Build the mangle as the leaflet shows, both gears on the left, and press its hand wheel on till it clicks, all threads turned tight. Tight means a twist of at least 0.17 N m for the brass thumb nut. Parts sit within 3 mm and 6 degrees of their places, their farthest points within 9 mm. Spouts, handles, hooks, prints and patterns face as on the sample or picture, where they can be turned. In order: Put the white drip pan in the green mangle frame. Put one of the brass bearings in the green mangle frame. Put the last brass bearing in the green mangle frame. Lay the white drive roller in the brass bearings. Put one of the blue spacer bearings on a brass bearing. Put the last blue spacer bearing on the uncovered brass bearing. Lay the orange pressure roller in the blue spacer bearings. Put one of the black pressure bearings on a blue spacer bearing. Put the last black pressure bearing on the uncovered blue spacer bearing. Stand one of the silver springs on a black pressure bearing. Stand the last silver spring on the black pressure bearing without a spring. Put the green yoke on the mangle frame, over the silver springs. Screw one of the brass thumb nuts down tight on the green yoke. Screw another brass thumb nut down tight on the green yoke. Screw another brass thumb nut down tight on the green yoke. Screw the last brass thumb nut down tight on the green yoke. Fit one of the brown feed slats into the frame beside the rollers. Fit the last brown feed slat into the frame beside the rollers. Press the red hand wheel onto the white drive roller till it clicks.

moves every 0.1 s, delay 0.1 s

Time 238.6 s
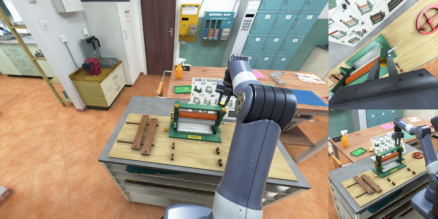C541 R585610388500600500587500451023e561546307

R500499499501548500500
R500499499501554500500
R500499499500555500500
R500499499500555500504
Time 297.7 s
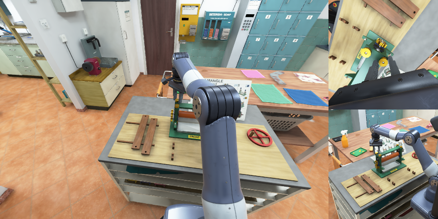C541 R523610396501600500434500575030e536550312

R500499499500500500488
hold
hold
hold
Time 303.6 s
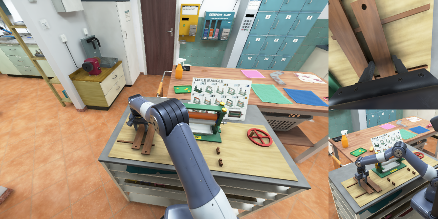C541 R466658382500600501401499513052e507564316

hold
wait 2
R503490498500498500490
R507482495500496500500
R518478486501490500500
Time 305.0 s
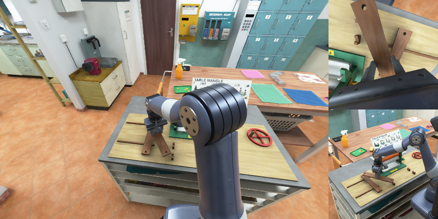C541 R495641361500600506410503456045e527538292

R545483490501477498500
R548483502502476497500
R549483511502476497500
R549483516501477497500
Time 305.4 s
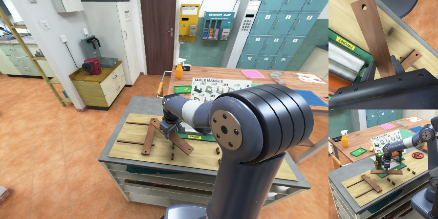C541 R514634356500600509431507428045e536532281

R549483517502477497500
R549483516502477497500
R548484516502477497500
R544490516502479496500
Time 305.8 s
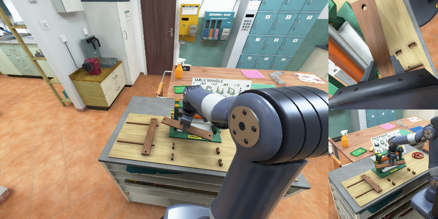C541 R535627362500599512460511409045e542531280

R536499516501483497500
R521508513501490498500
R509514509501496499500
R502510504
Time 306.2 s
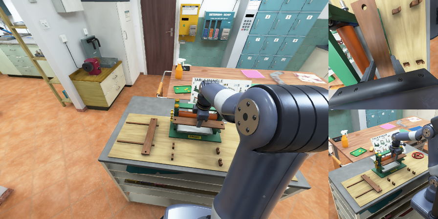C541 R551626369501599514484514402045e546533284

hold
hold
hold
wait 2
R499499500
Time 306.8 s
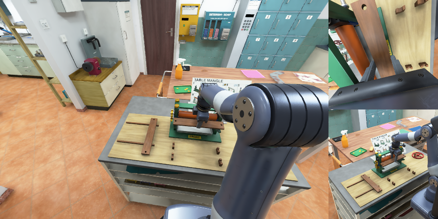C541 R551629370501599514485514402045e547533286

hold
hold
hold
R501504499
R501508499
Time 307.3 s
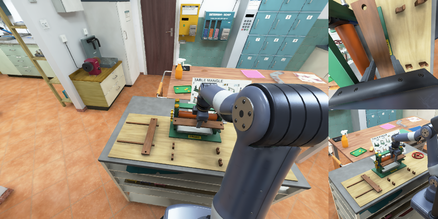C541 R551629370501599514485514402045e547533286

R501510499
R501511499
R501510499
R500508499
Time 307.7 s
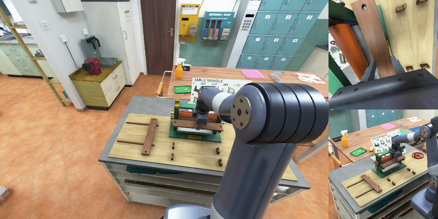C541 R551633370501599514485514402045e547534288

R500505499
hold
hold
R500501499500500500510
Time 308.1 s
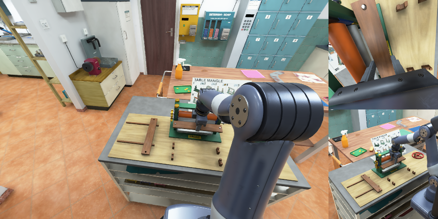C541 R551636370501599514485514402045e547535289

R500501499500500500509
hold
hold
R500494499
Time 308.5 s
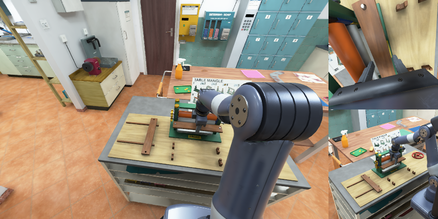C541 R551636370501599514485514402054e547535289

R498485497500502501500
R490481493500507501507
R478483487499513502500
R467491481498520503500
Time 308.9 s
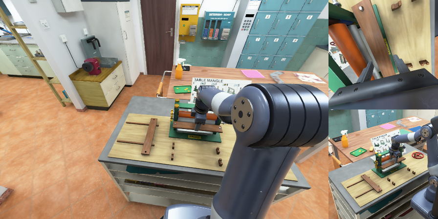C541 R547630368501599514478514403061e546533286

R460499477498525503500
R456506475498527503500
R454510476498528504500
R454511482498529504500
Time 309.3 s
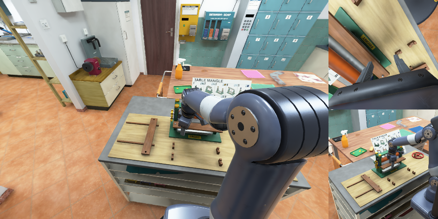C541 R529631359501599511444509418061e541531280

R452511489497531504500
R451512498497532503500
R452513510497532503500
R456512520497531503500
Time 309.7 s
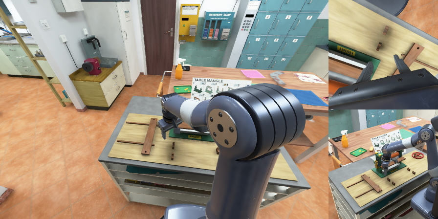C541 R508636356501600506413504451061e535533283

R458512527497530502500
R461511529498528502500
R462512529499527502500
R469512524499523501500
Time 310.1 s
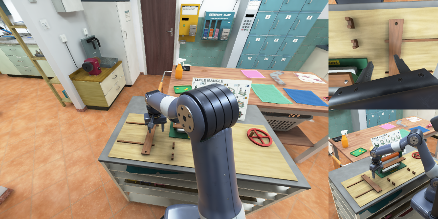C541 R490641368500600502400500494061e524541297

R478511516499515501500
R489507509500508501500
R497503503
R500499500500501500500
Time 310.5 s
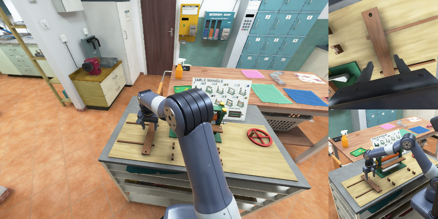C541 R482646374500600501401499514061e518549306

hold
hold
R501509499
R501518499
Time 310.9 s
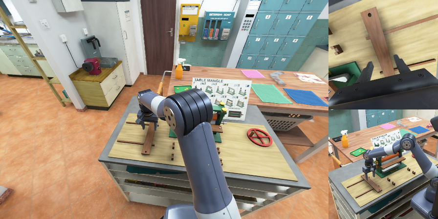C541 R482646374500600501401500514061e517550307

R501523499
R501523499
R501519499
R501511500
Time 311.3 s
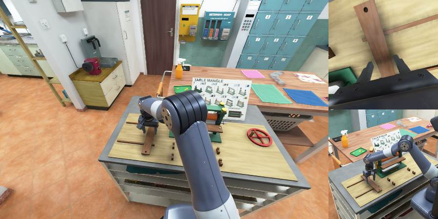C541 R482656374500600500401500514061e516553310

R501504500
hold
R501499499
R501499499500500501478
hold
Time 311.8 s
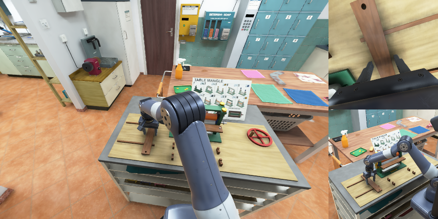C541 R482658374500600501401500514061e515554311

hold
hold
hold
hold
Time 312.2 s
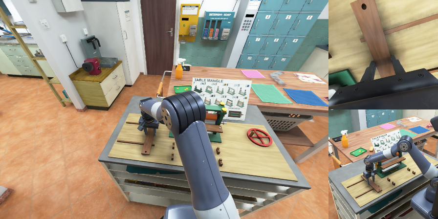C541 R482658374499600500401499514045e516554311

hold
R501499499500500500490
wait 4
R500489499
R500479499
R501470499
R501467499
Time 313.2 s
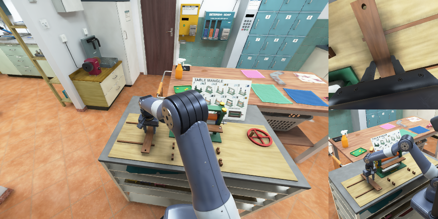C541 R482652374499600500401499514045e516552309

R502466499
R503465500500499500500
R505466501500497500500
R508466503500495500500
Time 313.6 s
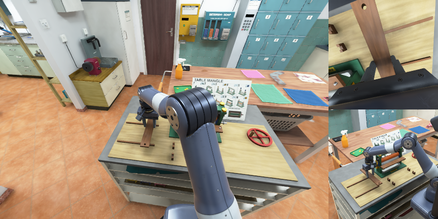C541 R482638374499600500401499513045e519548305

R512465504499492500500
R517463506499489500500
R524460509499484500500
R531460511498479501500
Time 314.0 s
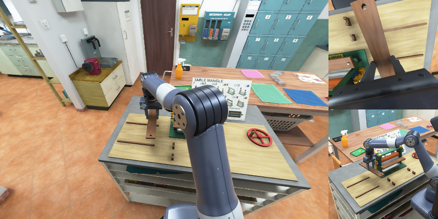C541 R488622377499600499400499499045e522545302

R534461513498476501500
R536462514498476501500
R535465513498476501500
R537465514498475501500
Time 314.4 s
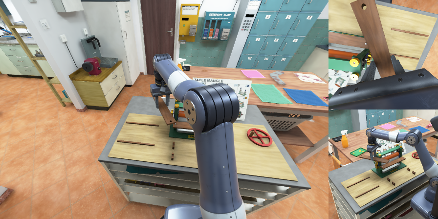C541 R503606383498600496407497464045e529544304

R537470514499476501500
R539475515501476501500
R541483517502475501500
R543489518503475501500
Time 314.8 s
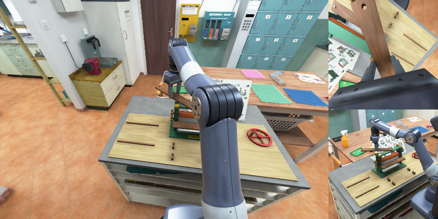C541 R519594389498600495426495432045e534547309

R544498519504476501500
R546503519505476500500
R546508520505476499500
R545513519504477499500
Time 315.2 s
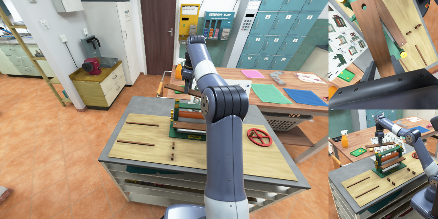C541 R538594398498600500455499410045e542551314

R542524517501478500500
R535534513498482500500
R521543506494489500500
R508548499491495501500
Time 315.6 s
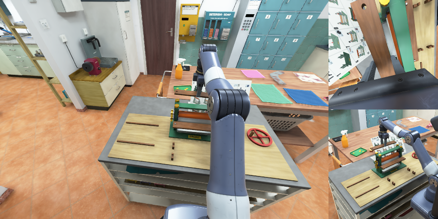C541 R555606405498600499483499401045e549557321

R501545494491499501500
R500538492493500500500
R499528492
R499521492499500500500
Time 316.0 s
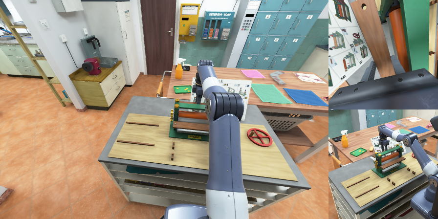C541 R556625403498599487486487402045e551564326

R499510494
R500502498
hold
R501499499
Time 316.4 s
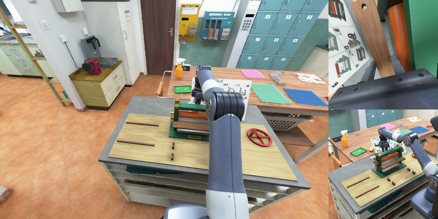C541 R555629402498599487486486402045e550563325

hold
R500503499
R500507499
R500510498
R500510498
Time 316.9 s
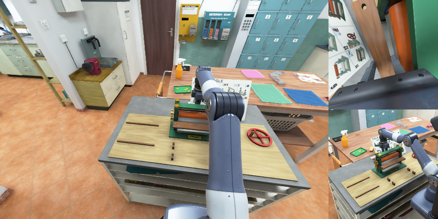C541 R555631402498599487486486402045e550563326

R500509499
R501509499
R501505499
hold
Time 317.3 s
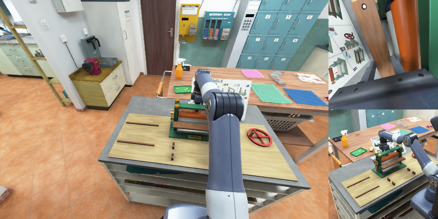C541 R555635402498599487485486402045e550564326

hold
R500500499500500500510
R500500499500500500509
hold
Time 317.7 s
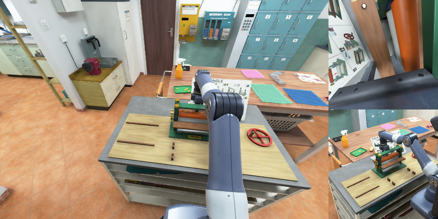C541 R555636402498599487485487402050e550564326

hold
R501494499
R501485500
R501472500501499500488
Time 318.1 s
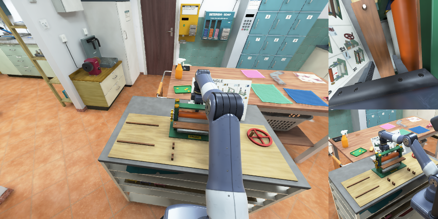C541 R555634402498599486485486402054e550564326

R500460500502498500500
R501452499502498500500
R503450498502498500500
R513456493503498500500
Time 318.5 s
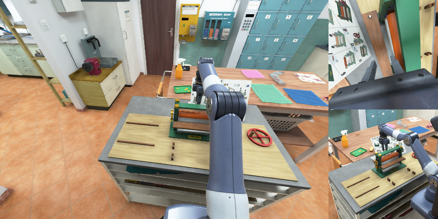C541 R555617402498599489488489401042e550561324

R526465485503498500500
R536473479502497500500
R540478477502497500500
R542484476502498500500
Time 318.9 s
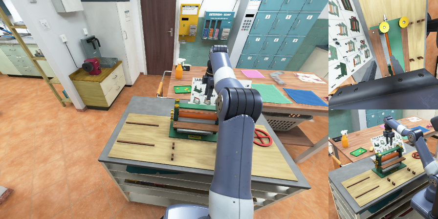C541 R567602396499600493492493401042e554554318

R543490475503498500500
R543498475503498500500
R542507475502497500500
R541515476502497499500
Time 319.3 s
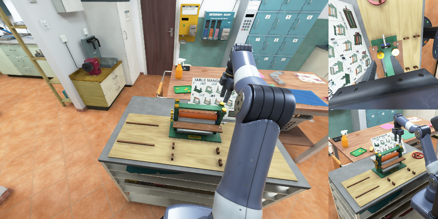C541 R586600385498600497495497400042e561547307

R541519477502498499500
R533525481502499499500
R520536488
R508537494501499500500
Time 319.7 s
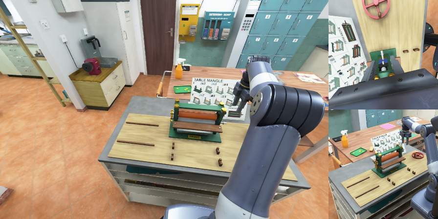C541 R601610377499600500498500400042e566543301

R502528498
R501516499
hold
R500501499
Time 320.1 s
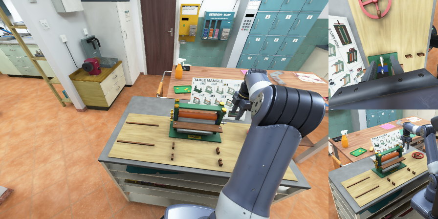C541 R602621376499600500499500400042e567544301

hold
hold
B500496500
B500486500
B500472500
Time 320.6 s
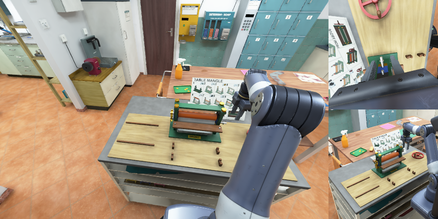C541 R603621376499600500499500400042e568544301

B500459500
B500449500
B500443500
B501440500
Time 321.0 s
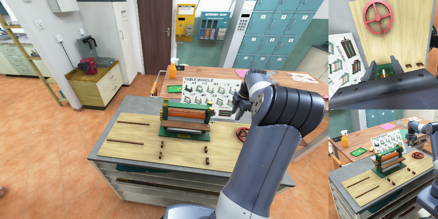C542 R601623374499600500499500400042e564546299

B501444500
B500448501
B500457501
B500471500
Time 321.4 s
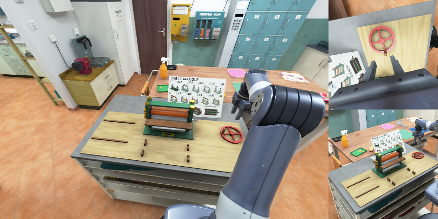C541 R600620377499600500500500400042e564543302

B500485499
hold
hold
hold
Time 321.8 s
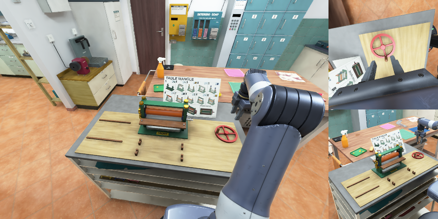C541 R598624379499600500499500400042e564547304

hold
hold
hold
R500500499
R500505499
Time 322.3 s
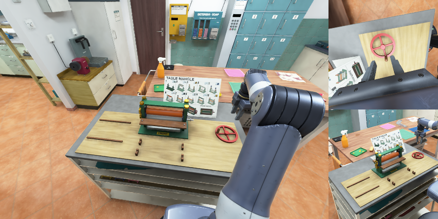C541 R599624379499600500499500400042e564547304

R501513499
R502524499
R502533499
R502536499
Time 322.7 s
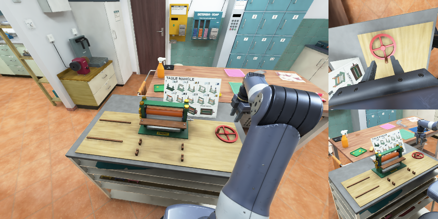C541 R600630379499600500499500400042e565548305

R502534499
R501527499
R500517499
R500507499
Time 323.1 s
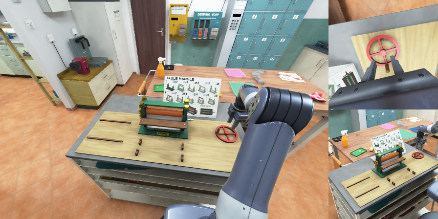C541 R600645379499600500499500400042e567552309

hold
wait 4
R499499499
hold
hold
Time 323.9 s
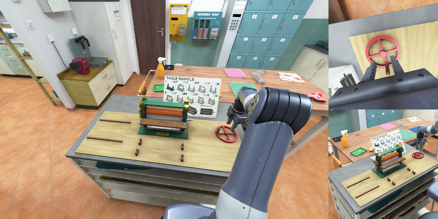C541 R600647379499600500499500400042e568552309

hold
R500506499
R500514499
R500521499501501499500
R500525500
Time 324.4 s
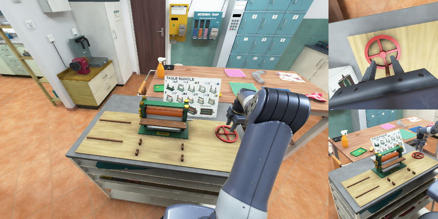C541 R600650379499600500499500400042e568553310

R500524499500500500500
R500518499
R500513499
R500508499
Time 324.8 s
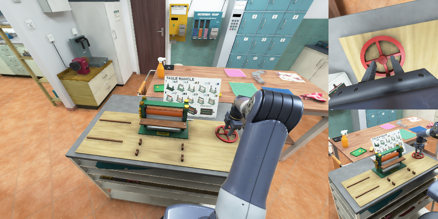C541 R600660379500600500498500400042e569556313

hold
hold
R500499499500500500479
hold
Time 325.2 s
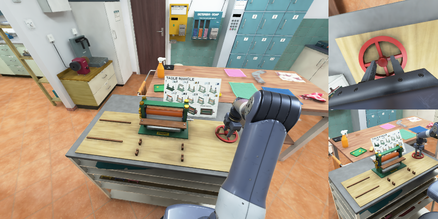C541 R600662379500600501498501400042e570557314

hold
hold
hold
hold
R498492500501503501500
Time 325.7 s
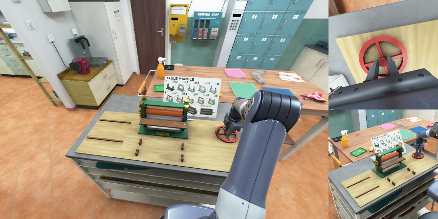C541 R600662379500600500498500400027e570557314

R496485500501508503490
R493483500500514507500
R491485501500518510500
R490486502499521511500
